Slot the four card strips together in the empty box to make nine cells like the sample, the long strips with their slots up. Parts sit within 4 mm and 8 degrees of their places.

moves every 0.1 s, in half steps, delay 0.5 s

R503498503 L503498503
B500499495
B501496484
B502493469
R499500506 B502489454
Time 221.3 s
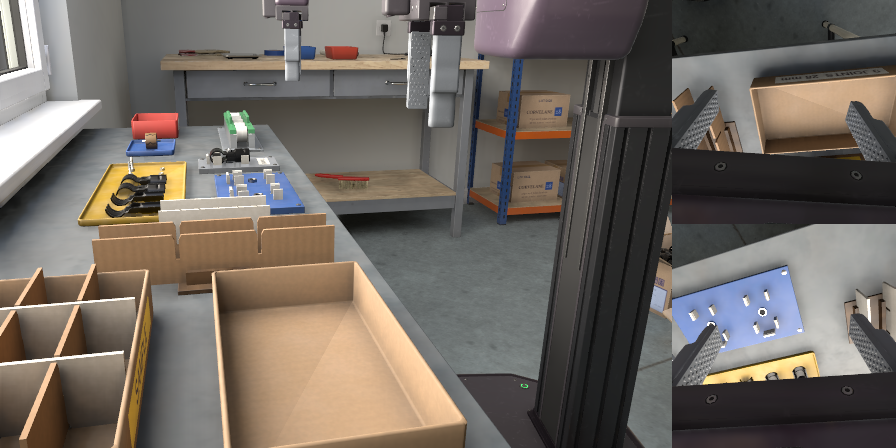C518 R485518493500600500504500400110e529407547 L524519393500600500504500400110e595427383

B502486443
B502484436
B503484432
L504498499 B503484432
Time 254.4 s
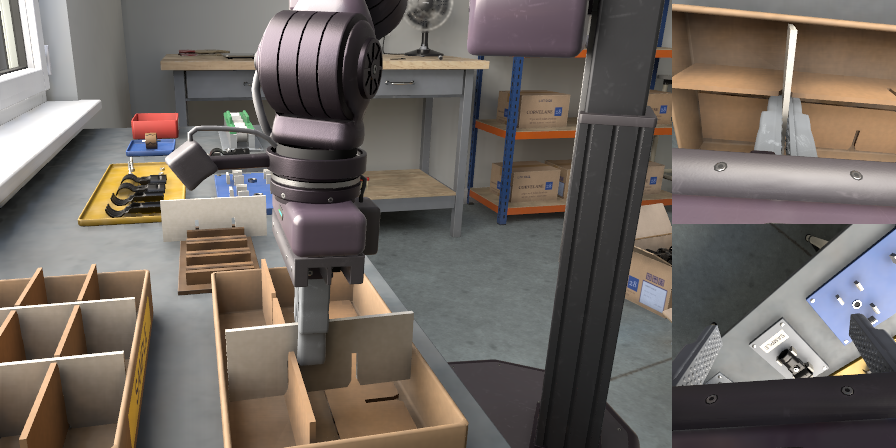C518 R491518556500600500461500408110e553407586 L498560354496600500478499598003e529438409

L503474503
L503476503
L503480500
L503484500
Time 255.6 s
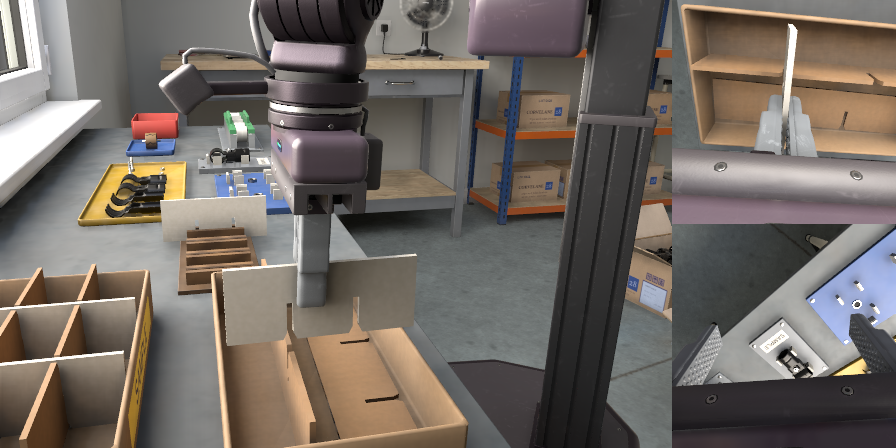C518 R491518556500600500461500408110e553407586 L498548354497600500478499598003e531430413

L514498504492466496500
L514498504492466494500
L514498504492466494500
L514498504493466495500
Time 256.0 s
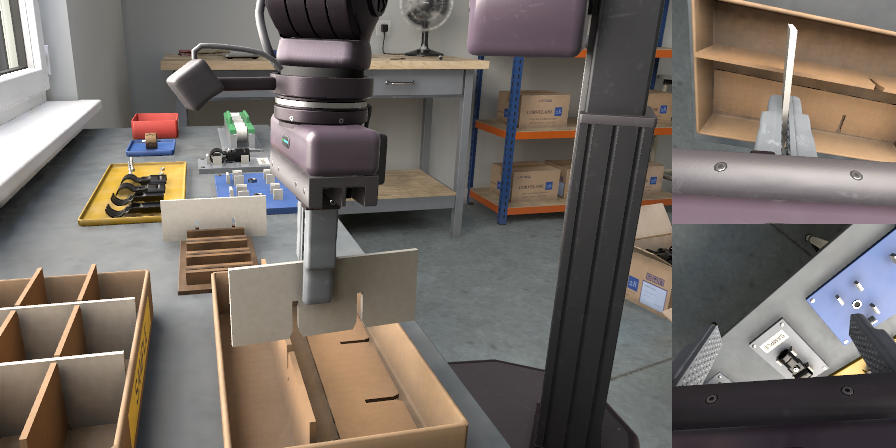C518 R491518556500600500461500408110e553407586 L499547354497600496466503594003e532429413

L514498504493466495500
L514498504492464494500
L515498503494464492500
L514498504495466491500
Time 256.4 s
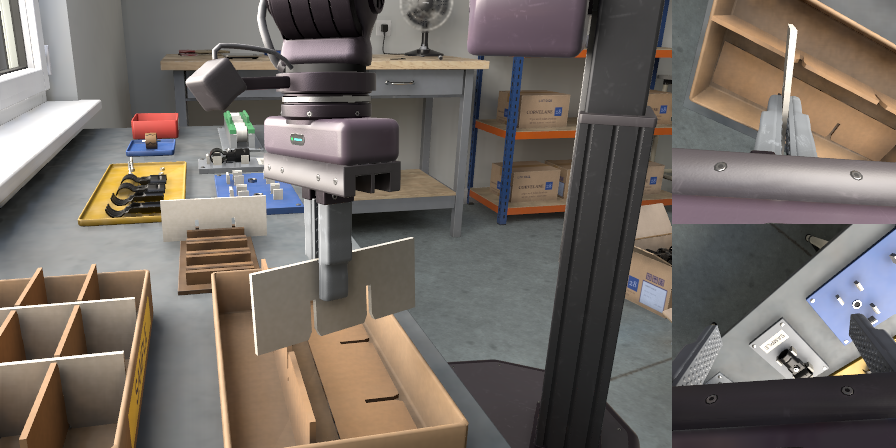C518 R491518556500600500461500408110e553407586 L501547355503599489442511581003e532427414

L514498504495466491500
L515500503495466494500
L514500501496466493500
L514500504498466491500
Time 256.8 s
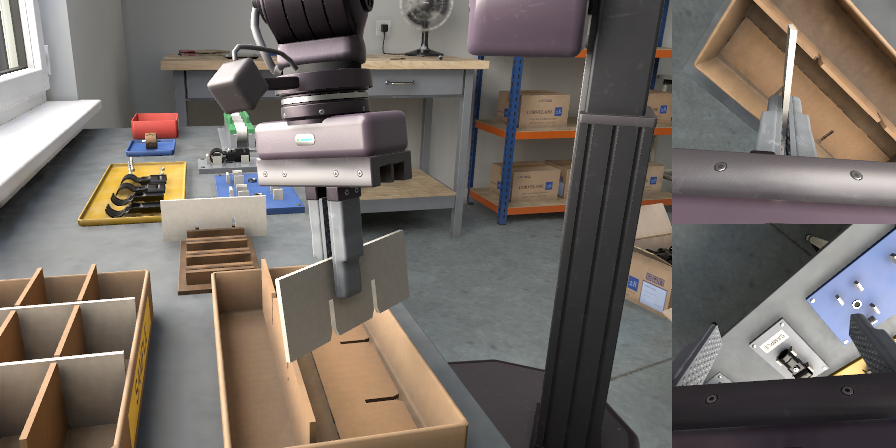C518 R491518556500600500461500408110e553407586 L504547356512598485421518559003e531427414

L513500503496466493500
L515502503498466491500
L515502503498466491500
L515504503499466490500
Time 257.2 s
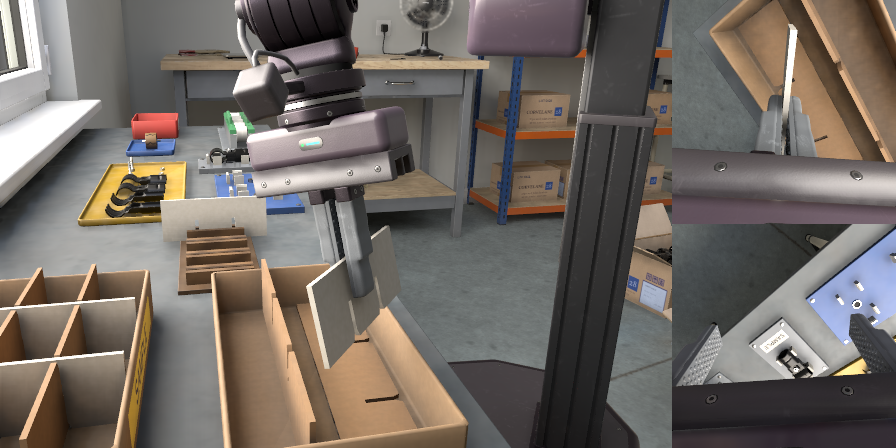C518 R491518556500600500461500408110e553407586 L507548356521597486411524539003e530429414

L515504503499466490500
L515508503499466490500
L514510501501468492500
L513512503501476494500
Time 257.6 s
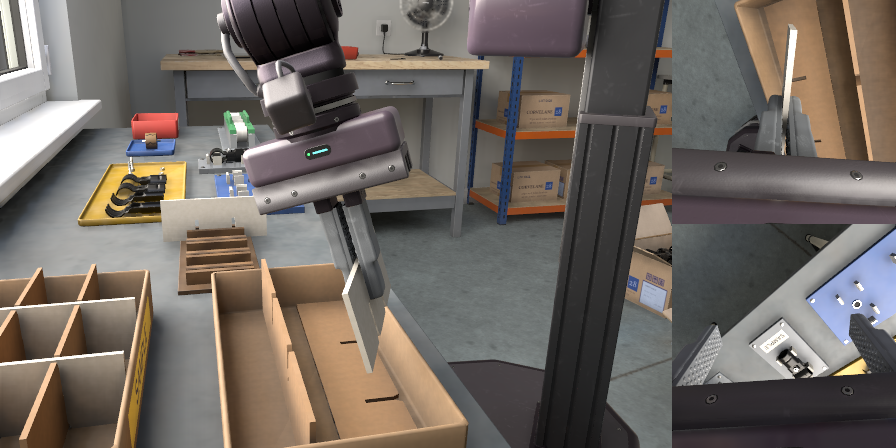C518 R491518556500600500461500408110e553407586 L509548357530595492406531513003e528433413

L510514502500486497500
L507520502
L505526503500498500500
L507528502
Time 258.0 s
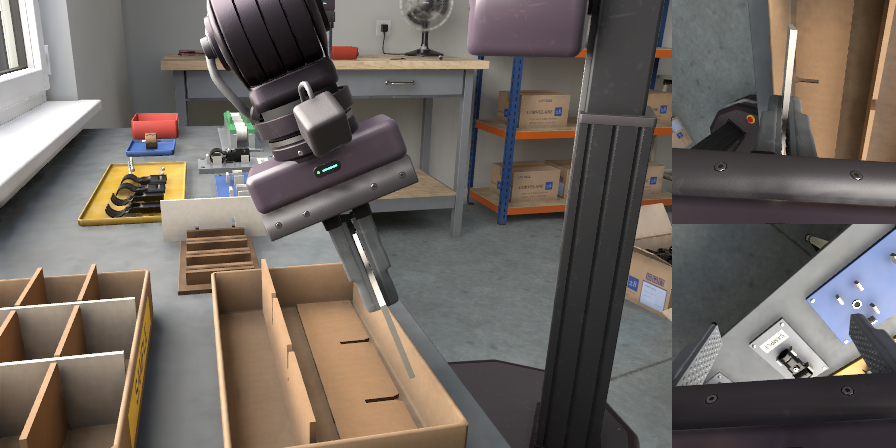C518 R491518556500600500461500408110e553407586 L512550357539592502409539486003e523443411

L507528502
L507526502
L508522504
L508516504
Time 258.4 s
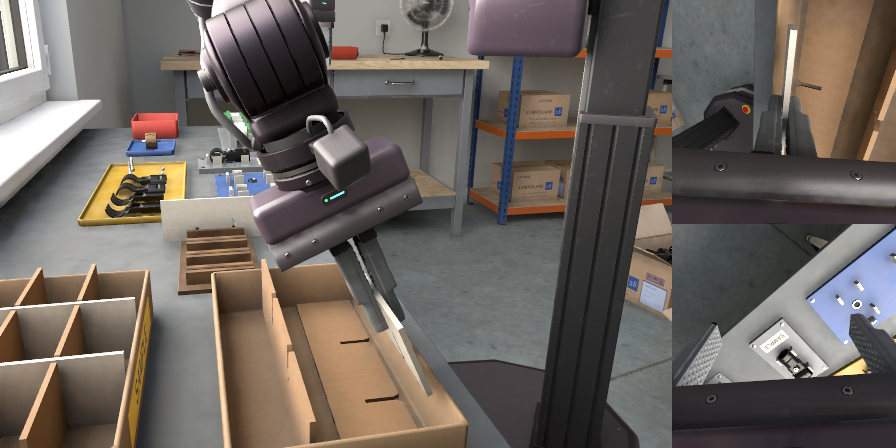C518 R491518556500600500461500408110e553407586 L513555357541591505411541480003e522447410

L505508503
hold
hold
hold
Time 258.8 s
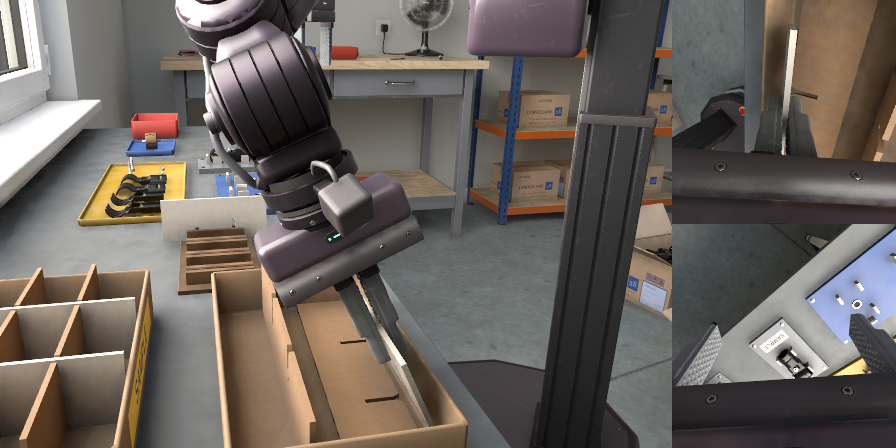C518 R491518556500600500461500408110e553407586 L514561357541591505411541479003e522453409

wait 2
L507496505
hold
L505496503
hold
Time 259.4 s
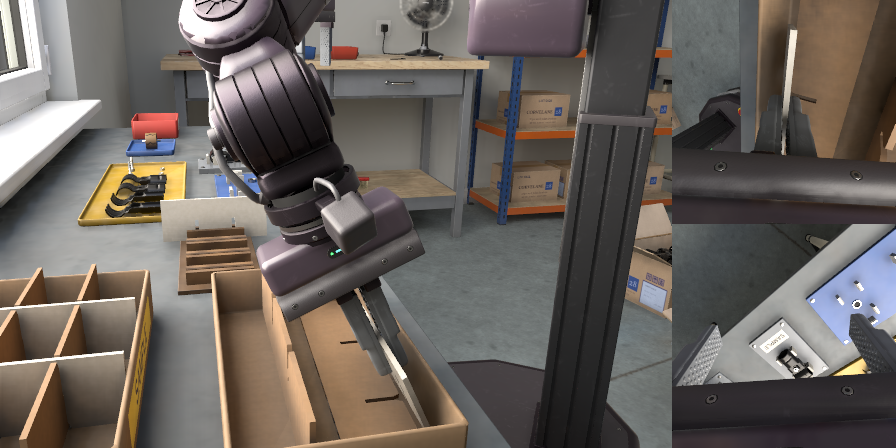C518 R491518556500600500461500408110e553407586 L514563357541591505411541479003e522455408

hold
L507500502
L510502502
L508504504
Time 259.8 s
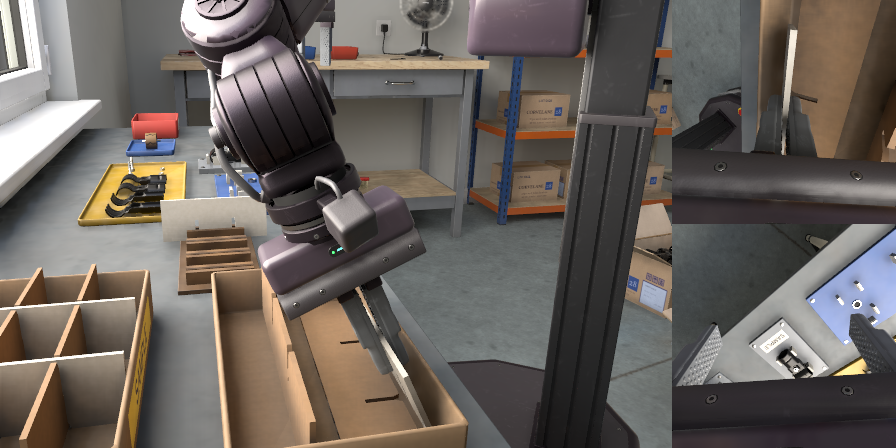C518 R491518556500600500461500408110e553407586 L514563357541591505411541479003e523454408

L505504503
L504504502
L504504502
L505502503
L503498503
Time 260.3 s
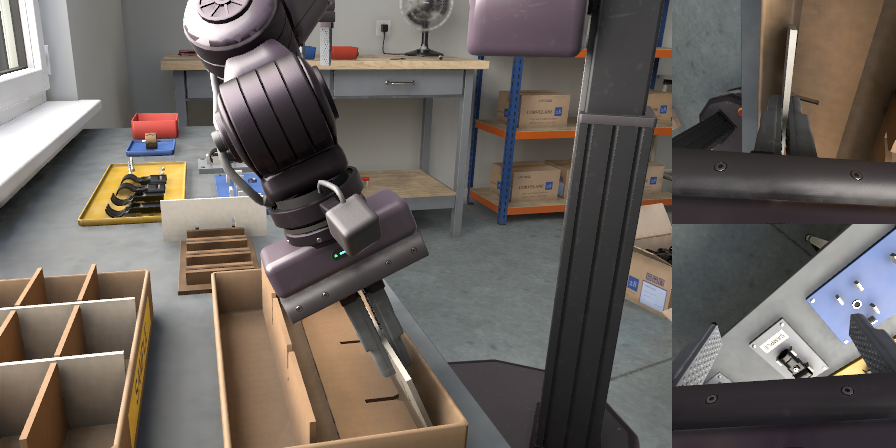C518 R491518556500600500461500408110e553407586 L515564357541591505411541479003e523455408

L500496503
L500498503
L498498501
L497496500
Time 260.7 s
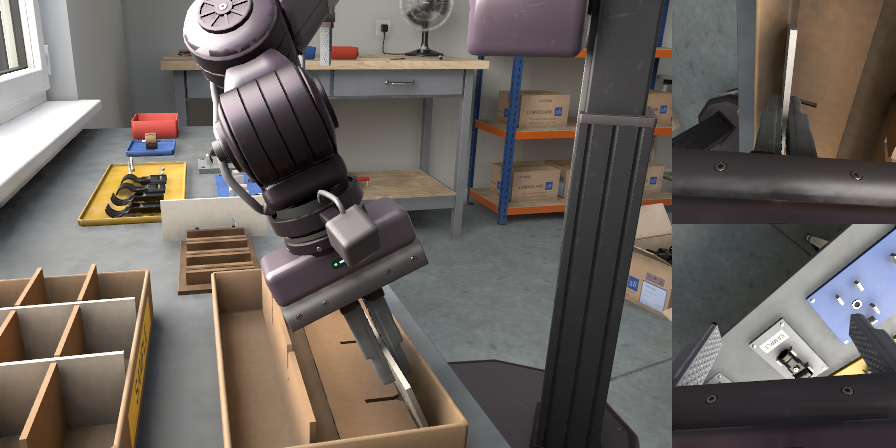C518 R491518556500600500461500408110e553407586 L515565357541591505411541479003e523456408

L497496503
L498496501
L500496503
L501498502
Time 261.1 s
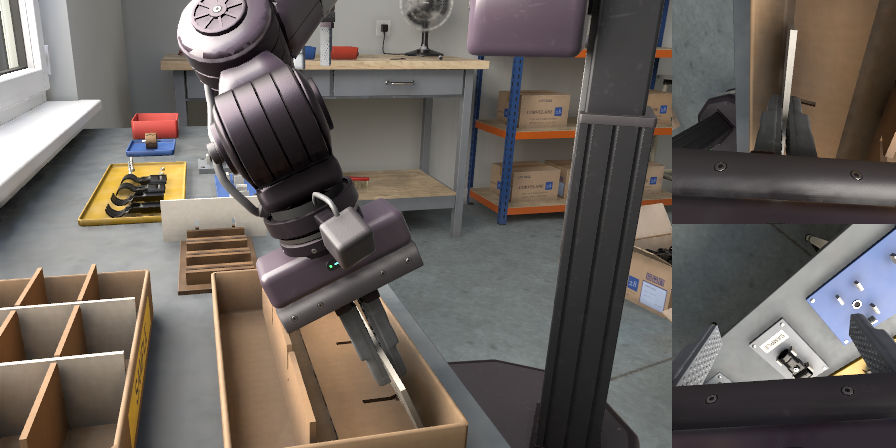C518 R491518556500600500461500408110e553407586 L514566357541591505411541480003e522457408

L503496503
hold
hold
hold
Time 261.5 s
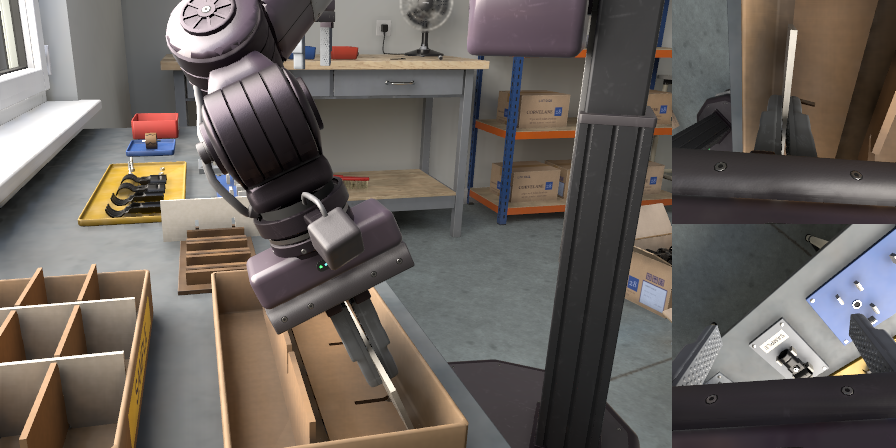C518 R491518556500600500461500408110e553407586 L512565357541591505411541479003e521459409

hold
L505492503501500502500
L508484504
L508472504
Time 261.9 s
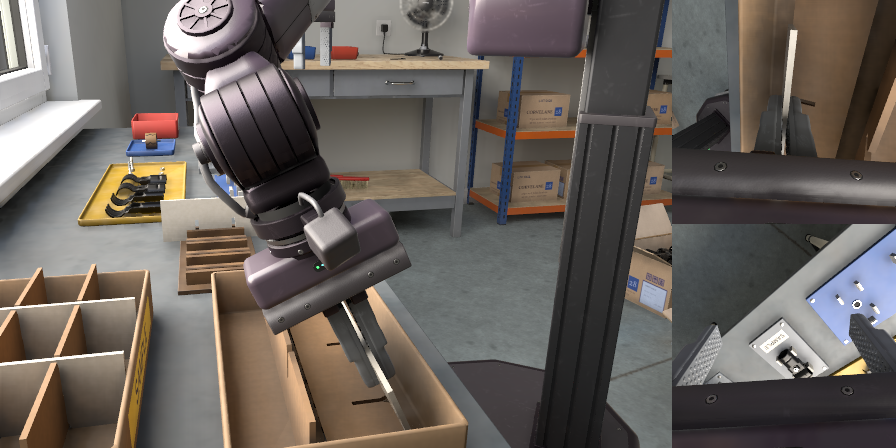C518 R491518556500600500461500408110e553407586 L512566356541591505411541479003e521459409

L507460505
L507450505
L507446505500502500500
L502450512501506502500
L493458519500510503500
